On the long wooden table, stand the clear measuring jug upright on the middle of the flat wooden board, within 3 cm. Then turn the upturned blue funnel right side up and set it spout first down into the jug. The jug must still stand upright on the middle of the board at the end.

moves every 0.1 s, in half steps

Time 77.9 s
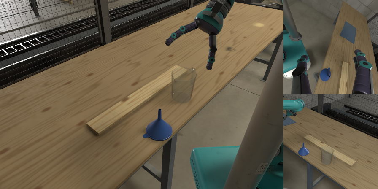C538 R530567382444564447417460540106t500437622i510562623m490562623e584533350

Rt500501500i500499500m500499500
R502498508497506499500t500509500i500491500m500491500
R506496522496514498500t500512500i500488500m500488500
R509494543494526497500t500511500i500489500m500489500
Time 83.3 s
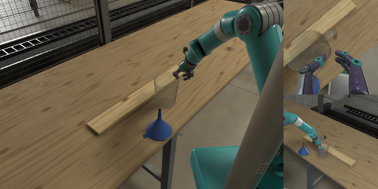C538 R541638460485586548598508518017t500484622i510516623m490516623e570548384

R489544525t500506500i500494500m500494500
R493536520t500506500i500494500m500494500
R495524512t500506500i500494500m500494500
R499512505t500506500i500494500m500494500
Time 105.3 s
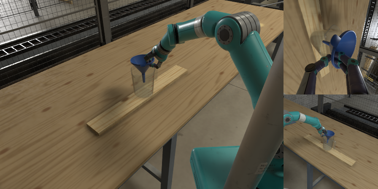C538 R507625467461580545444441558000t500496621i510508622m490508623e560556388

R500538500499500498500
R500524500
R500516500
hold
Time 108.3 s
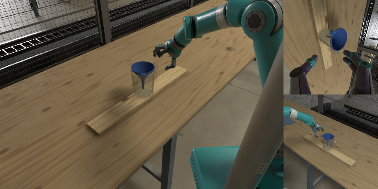C538 R518612454461580546444440557060t500462622i510536623m490536623e570542374

hold
hold
hold
hold
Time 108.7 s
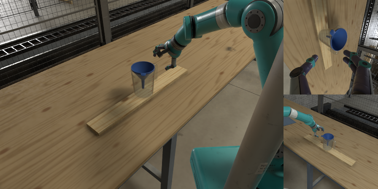C538 R518612454461580546444440557060t500462622i510536623m490536623e569542374

done
